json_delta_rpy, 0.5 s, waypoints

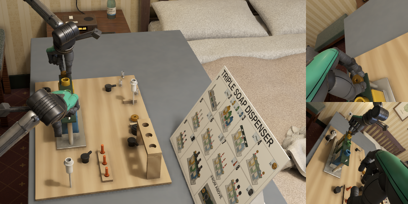R 476 -238 203, 13 26 -96, 17 94 28, 21, tips 16 21 106, 17 72 107, 6 43 75, -10 40 66, -22 39 59. L 507 146 130, 0 1 -100, 20 -98 0, 12, tips 17 -30 124, 24 -52 125, 6 -62 126, -10 -40 59, -21 -39 54. Base. Camera 483 -1174 902, 20 80 -56, 98 -22 4

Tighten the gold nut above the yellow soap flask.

{"right": {"position": {"x": -0.3, "y": 0.0, "z": 0.6}, "thumb": {"thumb_x": 0.0, "thumb_y": 0.3, "thumb_z": 0.1}, "index": {"index_x": 0.0, "index_y": 0.1, "index_z": 0.0}, "middle": {"middle_x": 0.0, "middle_y": 0.0, "middle_z": 0.1}, "ring": {"ring_x": 0.4, "ring_y": -0.1, "ring_z": -0.1}, "little": {"little_x": 0.2, "little_y": -0.1, "little_z": -0.1}}, "left": {"position": {"x": -1.3, "y": -1.6, "z": 0.8}, "rotation": {"roll": -0.2, "pitch": -0.3, "yaw": -59.6}, "grip": 0.00, "thumb": {"thumb_x": -3.4, "thumb_y": -13.3, "thumb_z": -4.0}, "index": {"index_x": -1.1, "index_y": 5.3, "index_z": -1.9}, "middle": {"middle_x": 0.0, "middle_y": 9.7, "middle_z": -4.1}, "ring": {"ring_x": -1.0, "ring_y": -1.7, "ring_z": -3.3}, "little": {"little_x": -0.3, "little_y": -1.9, "little_z": -2.4}}, "base": {"forward": 0.1, "left": -0.1, "turn_left": 0.0}}
